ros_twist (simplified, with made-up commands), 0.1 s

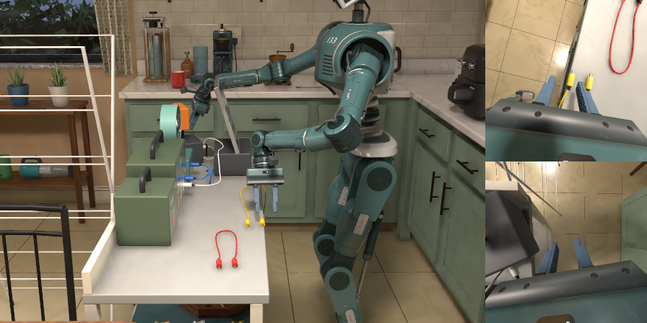R 638 -392 910, 41 -10 -91, 17 -97 18, 30. L 346 370 848, -2 46 -89, 100 3 -1, 41. Base. Camera 417 1870 1494, 0 -95 -31, -100 0 0

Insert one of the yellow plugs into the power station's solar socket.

right_twist: {linear: {x: 0.000, y: 0.000, z: 0.000}, angular: {x: 0.00, y: 0.00, z: 0.00}}
right_gripper: {position: 0.030}
left_twist: {linear: {x: 0.037, y: 0.030, z: -0.023}, angular: {x: 0.00, y: -0.10, z: -0.06}}
left_gripper: {position: 0.036}
cmd_vel: {linear: {x: 0.000, y: 0.000}, angular: {z: 0.00}}
